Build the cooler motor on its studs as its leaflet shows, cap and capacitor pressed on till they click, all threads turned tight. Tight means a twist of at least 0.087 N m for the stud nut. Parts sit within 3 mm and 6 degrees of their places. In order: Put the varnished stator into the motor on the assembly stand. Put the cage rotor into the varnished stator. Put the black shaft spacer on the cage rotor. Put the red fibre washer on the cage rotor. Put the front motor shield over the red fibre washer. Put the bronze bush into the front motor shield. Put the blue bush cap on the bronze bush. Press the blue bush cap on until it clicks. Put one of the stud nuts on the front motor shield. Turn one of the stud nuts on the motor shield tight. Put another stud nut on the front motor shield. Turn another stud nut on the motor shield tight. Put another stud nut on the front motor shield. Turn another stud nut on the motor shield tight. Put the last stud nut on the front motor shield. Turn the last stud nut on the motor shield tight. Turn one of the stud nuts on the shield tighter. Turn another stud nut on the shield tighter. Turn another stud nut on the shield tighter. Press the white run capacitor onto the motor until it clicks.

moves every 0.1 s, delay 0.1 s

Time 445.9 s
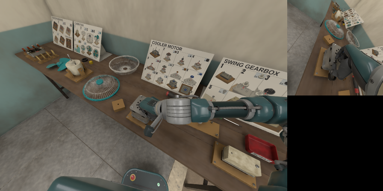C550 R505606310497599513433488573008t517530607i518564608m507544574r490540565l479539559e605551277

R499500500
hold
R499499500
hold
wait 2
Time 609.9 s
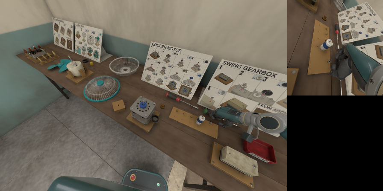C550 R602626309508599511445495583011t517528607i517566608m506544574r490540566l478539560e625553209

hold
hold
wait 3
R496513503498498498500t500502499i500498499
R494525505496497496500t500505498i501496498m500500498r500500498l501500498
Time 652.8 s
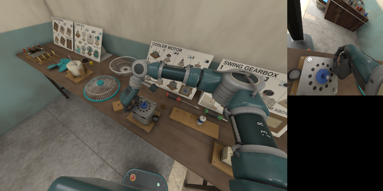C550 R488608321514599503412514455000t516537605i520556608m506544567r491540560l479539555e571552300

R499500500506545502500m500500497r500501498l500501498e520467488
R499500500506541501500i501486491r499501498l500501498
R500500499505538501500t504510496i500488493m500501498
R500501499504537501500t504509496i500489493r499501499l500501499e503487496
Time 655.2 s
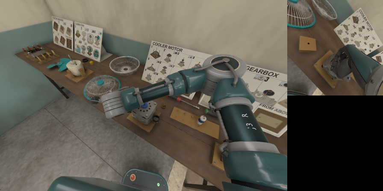C550 R488608321512599503516495599000t521539606i520553608m506545563r490543556l478542551e556543304

R503500499492443497500t498495500i499505499m500500501r500500501l500500501e552490482
R502500499493443497500t498492501i499510499m500499505r500500503l500499504
R501501500494448497500t498491501i499510498m500498507r500499503l500499503
R499501501495454497500t499497500i498508498m500499507r500498506l501498505
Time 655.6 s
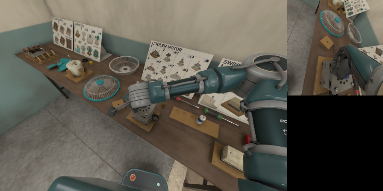C550 R488607321512599502440505580006t518531607i519560608m506544566r490542558l478541553e576539298

R497500501495457498500t500502499m500500506r500499504l500500503e510495494
R497499500495459499500i498502501r500500504l500500503
R497499500496461500500t500502500i499499501r500500502l500500502
R497499500495460500500i500497501m500500501r500500502e497527505
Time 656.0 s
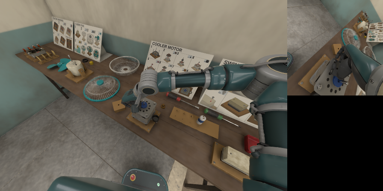C550 R488608321514599503408512537009t518531606i517566607m506543573r490541563l478540557e582538294

R498499500494457499500r500500502e492544508
R498499499494454499500i500497500r500500502l501500501
R498500499494450499500r500499501
R498500499494446499500
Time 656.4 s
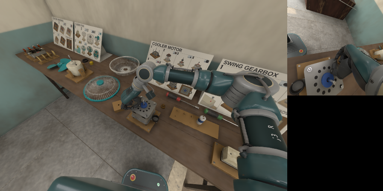C550 R488608321513599503404514476006t518532606i518564608m506543574r490541565l478540558e578552297

R498500498493444499500l500499501e454509515
R498501498493444499500e449499514
R498501498494444498500e448492511
R499500498494444498500
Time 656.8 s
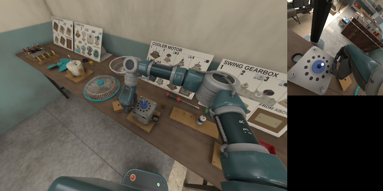C550 R487609320511599503460507408006t518532606i518562608m506543574r490540566l478539560e560556303

R499500498494444498500e452497504
R499500498494448498500e460493501
R500500498497467498500
R501500499500487498500
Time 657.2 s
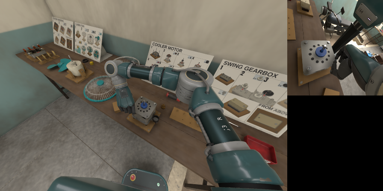C550 R487609320511599502535498406006t518532606i518562608m506543574r490540566l478539560e542554306

hold
R500500500
hold
Rt500502500i500497500
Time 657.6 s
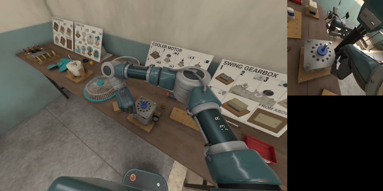C550 R487609320512599503539498408006t518532606i518562608m506543574r490540566l478539560e539554306

Rt500504500i501495500
Rt500504500
Rt500503500i501495500
Rt500500499i500498499
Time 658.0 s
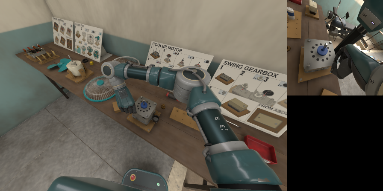C550 R487609320512599503539498408001t518535607i519558608m506543574r490540566l478539560e539554306

Rt501505496i501493496m500500498r500500498l501501498
Rt501510493i502489493m500500497r500500497
Rt501512493i502488492m500500497r500500497l501500497
Rt502512494i503487493m500500497r500500497l501500497
Rm500500497r500500497
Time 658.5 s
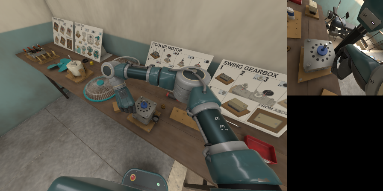C550 R487609320512599503539498408000t518536605i519558607m507543571r490540563l479539557e539554306

Rt501512494m500500497r500500497l500500498
Ri503487492m500500497r500500497l500500498
hold
R500500499500502500500m500500497r500501497l500501498
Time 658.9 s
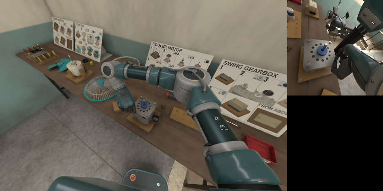C550 R487609320512599503539498408000t518536606i518557608m507543567r490540559l479539554e539554306

R500500499501508500500
R500500499502517501500
R500500500504532501500m500501498r499501499l500501498e522501500
R500500500506546501500
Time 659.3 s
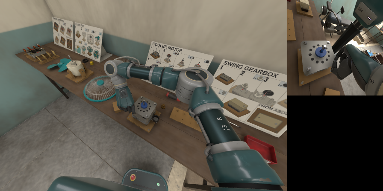C550 R487609320512599503522500402000t518536606i518557608m507543565r490541557l479540552e541554306

R501499501507554501500
R501499501507555502500m500501499r500502499e549501493
R502499500507555502500
R502499500507555502500e550491487
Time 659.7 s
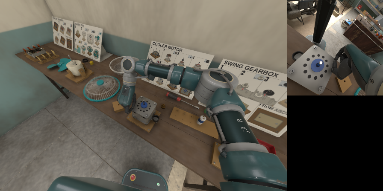C550 R487608320513599503457509410000t518536606i518557608m507545563r490542556l478541551e558554304

R502499500507555502500
R502499499507554501500
R501500499506549501500e528471486
R501500499505544502500
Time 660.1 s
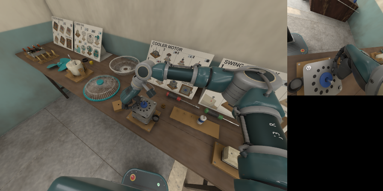C550 R488607321514599503403514479000t517536606i518557608m507545562r490543556l478541551e577548298

R501501498505541501500
R501501497505538501500
R500501497505536500500e504497498
R500501496505539500500e503526503
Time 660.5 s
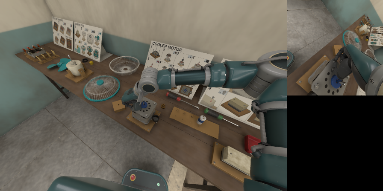C550 R488608321513599503405512530000t517536606i518557608m507545562r490543556l478541551e581536294

R500501496506545500500e496541508
R500501496507550501500e482529512
R499501496507553501500
R498501497507555500500
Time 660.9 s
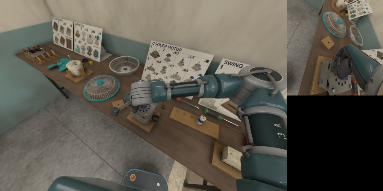C550 R488608321512599502450504587000t518537605i518558608m507545562r490543556l478541551e579547297

R498501497507555500500e449504518
R498501498507555500500
R498501498507555500500t502510495i503486490e448504511
R498501498506548500500
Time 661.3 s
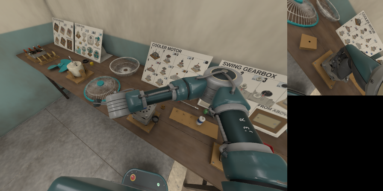C550 R489610320512599502528495596000t517537605i518557608m507545562r490543556l478541551e559552304

R498501499504528499500
R498501500502510499500
hold
hold
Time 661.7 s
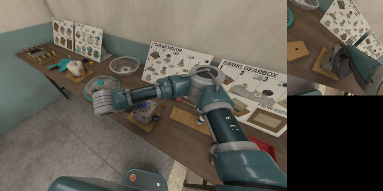C550 R489609320512599503560490580000t517537605i519557608m507545562r490543556l478541551e548552306

R499501500499496499500t501507497i501490494
R499501500498489499500t500502500i500498499e505487499
R499501500496472499500t500499500i500501500e519469497
R499500500494454499500t500498500i500502500
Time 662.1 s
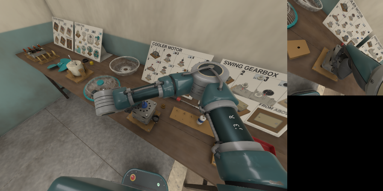C550 R489608320513599502550492586000t517537605i518557608m507545562r490543556l478541551e549549306

R500500499493445499500t500498500i500502500
R500500499494444499500t500497500i500503500
R499500499494444499500t500497500e549494483
R498500499493445499500t500499500i500503501
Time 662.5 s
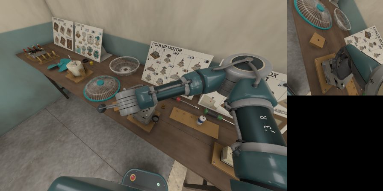C550 R488609321513599502475501597004t517533605i519560608m507545562r490543556l478541551e566541301

R498500500494449499500
R498501501495455500500e523496488
R498501500495458500500t500501500i500501501
R498500500495460500500
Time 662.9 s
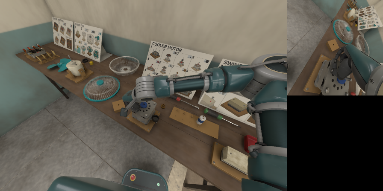C550 R488608321514599503418510557005t517533605i519562607m507545562r490543556l478541551e580538295

R498500500495461500500
R498500500495460500500i500501501e497528505
R498500500495457499500i501501501e492544508
R498501499494454499500
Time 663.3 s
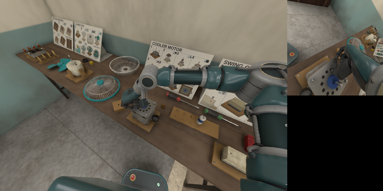C550 R488608321513599503401513509005t517534605i519562608m507545562r490543556l478541551e582543295

R498501499494450499500
R498501498494446499500i500500501
R498501498494444498500i500499500e452508516
R498501498493444498500e449496514
